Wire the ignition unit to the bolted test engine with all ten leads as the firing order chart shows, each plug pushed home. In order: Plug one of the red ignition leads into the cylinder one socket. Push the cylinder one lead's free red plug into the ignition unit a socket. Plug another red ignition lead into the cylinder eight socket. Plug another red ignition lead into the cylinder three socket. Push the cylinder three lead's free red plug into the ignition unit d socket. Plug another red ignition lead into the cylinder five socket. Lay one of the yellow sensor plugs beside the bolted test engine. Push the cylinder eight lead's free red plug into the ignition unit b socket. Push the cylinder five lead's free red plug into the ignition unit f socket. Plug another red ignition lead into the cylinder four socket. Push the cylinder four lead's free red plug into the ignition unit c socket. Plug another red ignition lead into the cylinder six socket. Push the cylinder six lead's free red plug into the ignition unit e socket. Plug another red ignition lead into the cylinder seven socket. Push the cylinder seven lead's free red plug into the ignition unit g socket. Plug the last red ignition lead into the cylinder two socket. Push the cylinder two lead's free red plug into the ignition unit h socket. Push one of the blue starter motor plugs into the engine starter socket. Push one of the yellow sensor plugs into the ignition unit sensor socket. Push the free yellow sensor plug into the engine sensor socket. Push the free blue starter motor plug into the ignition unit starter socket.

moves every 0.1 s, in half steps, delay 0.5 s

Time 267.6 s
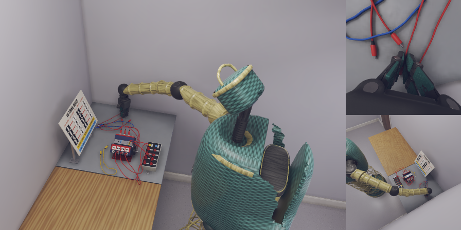C540 R439882688500600500427500568009e533776630

R487440484
R478420472
R469408461
R462398453
R461392451
R470388462500498500500
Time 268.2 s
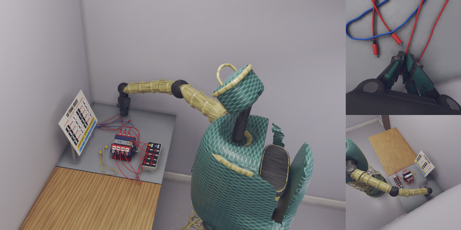C540 R438877688500600500427500568009e535770633

R480384478500496500500
R493380494497492499500
R503378507497486499500e517454510
R508376516500480500500
R512374519500474500500
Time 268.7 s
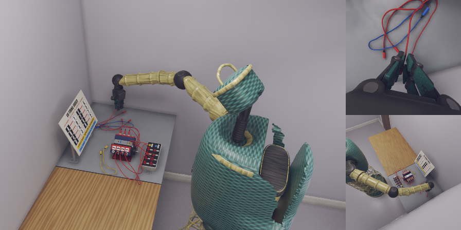C540 R429851677500600501427499568009e538755636

R514374518499470498500
R513374516501468497500
R511374517502464499500
R512374519500462500500
R511378517499464498500
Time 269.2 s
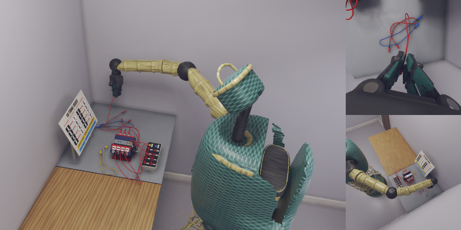C540 R429819678499600501419499558009e543741639

R507382512501468497500
R505388507502476499500
R503394503502486499500
R502406499
R501422497500498500500
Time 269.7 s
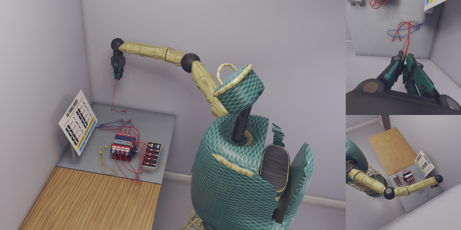C540 R433786683499600500404499530009e545728639

R499446498
R499466498
R499484498
hold
hold
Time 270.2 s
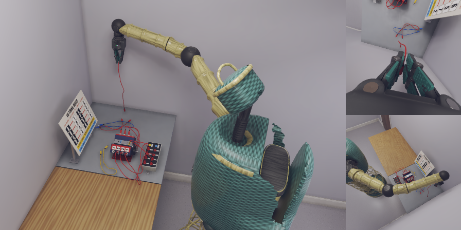C540 R434758685499600500401499515009e542717635

hold
hold
hold
hold
hold
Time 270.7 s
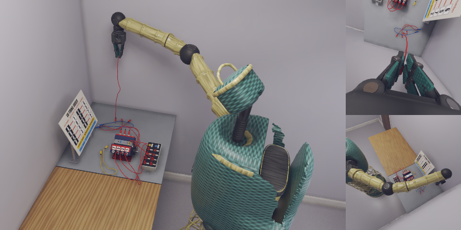C540 R433752685499600500401499514009e541715634

hold
hold
hold
hold
hold
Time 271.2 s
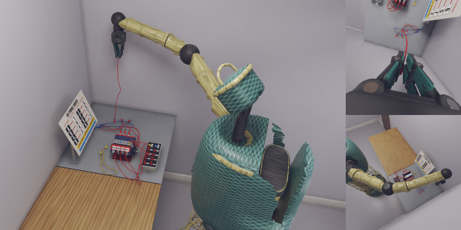C540 R433752685499600500401499514009e541715634

hold
hold
hold
hold
hold
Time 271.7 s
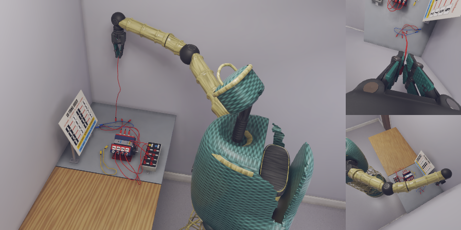C540 R433752685499600500401499514009e541715634

hold
hold
hold
hold
hold
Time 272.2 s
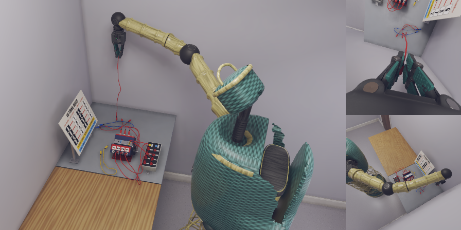C540 R433752685499600500401499514009e541715634

hold
hold
hold
hold
R500498496
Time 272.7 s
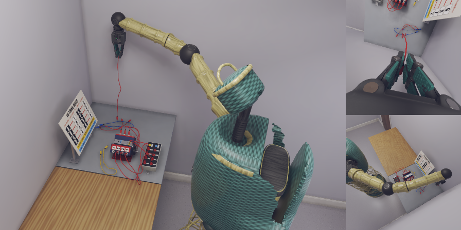C540 R433752685499600500401499514009e541715634

R500496494
R498494490
R498494484497500499500
R497492475
R496488467496500500500e503504501
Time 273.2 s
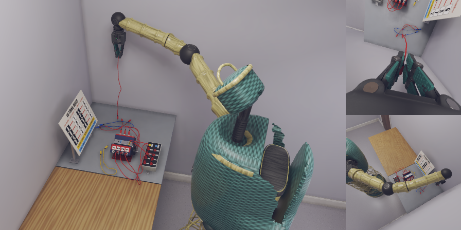C540 R433752685499600500401499514009e541715634

R495484459
R493482451494500502500
R493480440492500501500
R492478432492500501500
R491478422492500501500
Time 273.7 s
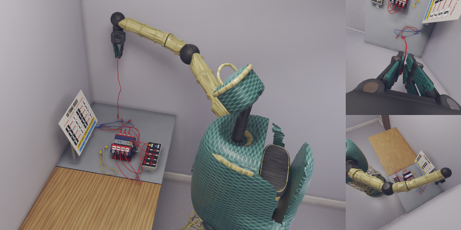C540 R433751681500600499401500514009e542715634

R489478414489500500500
R490478405487500501500
R487480397487500501500
R488480389486500501500
R488482382486500501500
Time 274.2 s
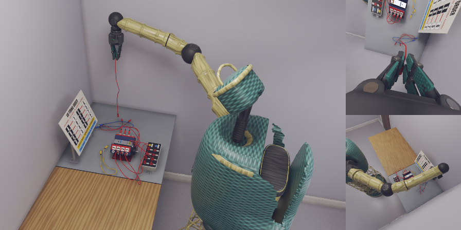C540 R431746667499600494401500514009e545713635

R489486380486500501500
R490490377484498502500
R492494376484500502500e496510501
R496500377486500501500e494514502
R501508377486500501500
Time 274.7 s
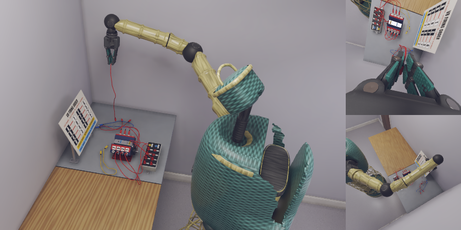C540 R428741640498599484401500515009e546712635

R501512377484500502500
R504514376484500502500
R507518377484500502500
R510522378484500502500
R511526377486500501500
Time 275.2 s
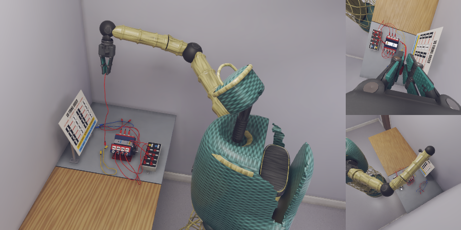C540 R426740608496596472401500514009e544713635

R516530377486500501500
R517534379484500502500
R519538385484500502500e487530501
R519542391486500501500
R520548399486500501500
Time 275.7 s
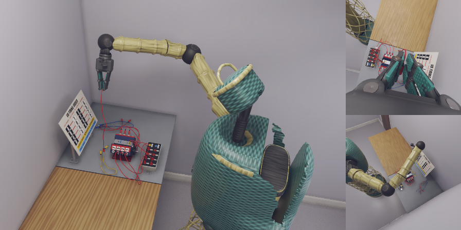C540 R427745575494592460401500515009e543716635

R520552408486500501500
R517554424487500501500
R514556438488500503500
R513558452488500503500
R512558465490500502500
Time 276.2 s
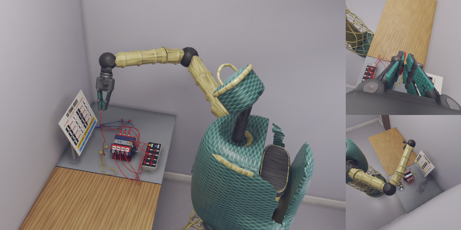C540 R432755545493586450401500515009e539721635

R508560482492500501500
R506566500494500500500
R504576522496500500500
R502584542496500501500
R498594561496500501500
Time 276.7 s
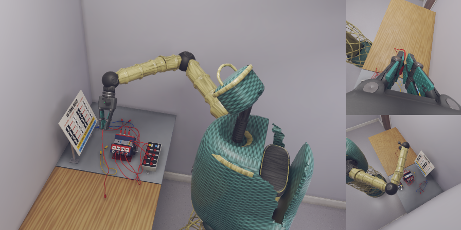C540 R436770527492580441401500514009e537730635

R496600572496500501500
R496602577496500501500
R494602578
R495602575497500499500e527558509
R496604571496500500500
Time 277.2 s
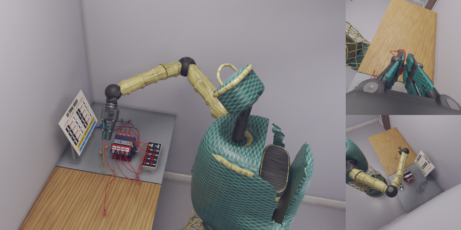C540 R438790532492577437401501514009e542741639

R495608564494502502500
R495608558494502502500
R497600546496500501500
R498590533496500501500
R499572520
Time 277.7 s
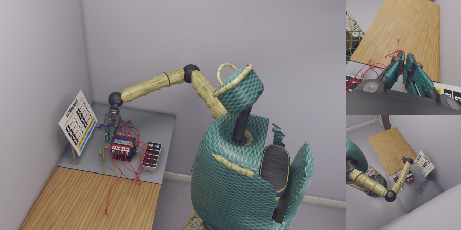C540 R436817553492575434401501513009e550756641

R501552513
R501530508
R501516504
hold
hold
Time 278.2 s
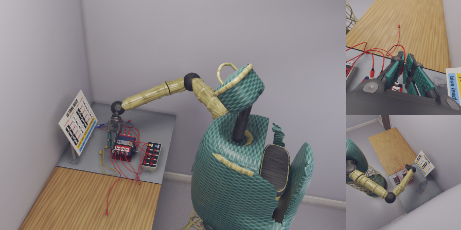C540 R436844566491571430401501514009e551769640

R500500500
R500500500
hold
hold
hold
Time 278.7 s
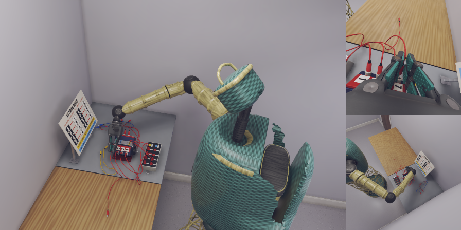C540 R436850568491571430401500514009e551771640

R497502499
R496504500
R496504500
R498504501
R500504504
R500506506
R501506508
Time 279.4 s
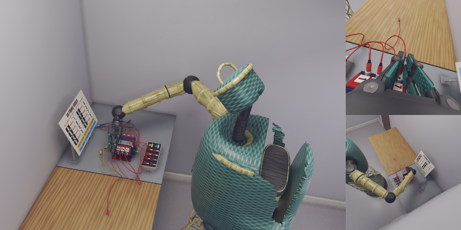C540 R436851568491571430401501514009e551771640

R501508508
R501508508500500500500
R502510510
R503512512
R503514512
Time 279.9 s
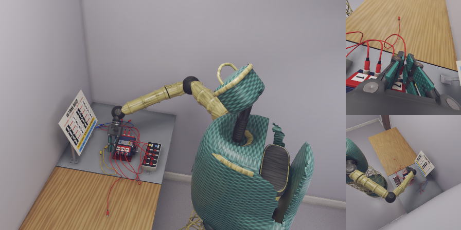C540 R435852569491571430401500514009e551772639

R501516514
R502512510
hold
R500500500
hold
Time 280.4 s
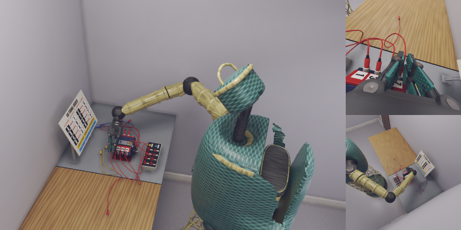C540 R435853570490570429401500513009e551773639

R501500502500500500500
R501500502
hold
hold
R501500502502502499510
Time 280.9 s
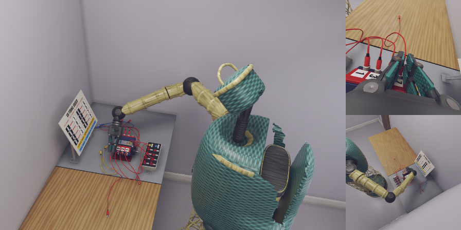C540 R435854570490570430401500514009e551772639

R501500502502502499507
hold
hold
hold
hold
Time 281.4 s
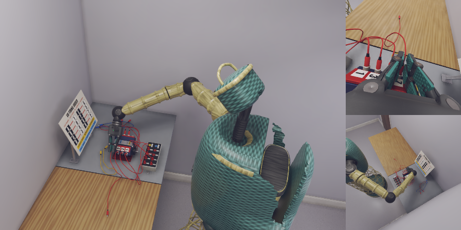C540 R435854570490570429401500514009e551773639

hold
hold
hold
hold
R501494502
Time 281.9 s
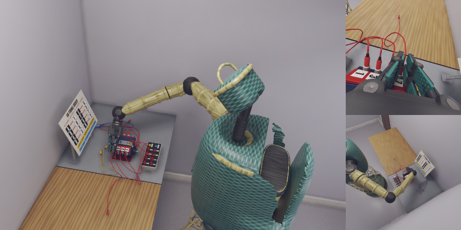C540 R435854571490570430401500514016e551772639

R502488506
R501472508
R500458506500504496500
R501442502503512486500
R502432495506522476500
R500430485508536467500
